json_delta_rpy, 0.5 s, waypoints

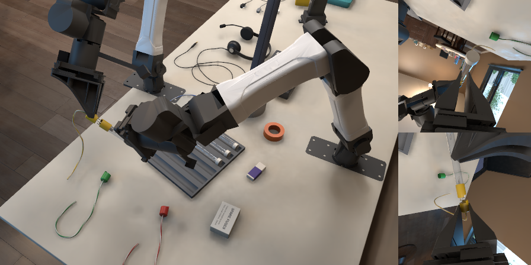R 367 -241 188, 70 8 -71, 61 46 65, 18. L 365 -150 140, -8 -92 -40, 98 1 -21, 14. Camera 722 209 724, -58 -30 -75, -47 88 0

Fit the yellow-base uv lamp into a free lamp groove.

{"right": {"position": {"x": -1.9, "y": 3.1, "z": -2.8}, "rotation": {"roll": 0.1, "pitch": -0.1, "yaw": 0.1}, "grip": 0.11}, "left": {"position": {"x": -0.7, "y": -0.2, "z": -0.5}, "rotation": {"roll": 0.0, "pitch": 0.0, "yaw": -0.1}, "grip": 0.05}}
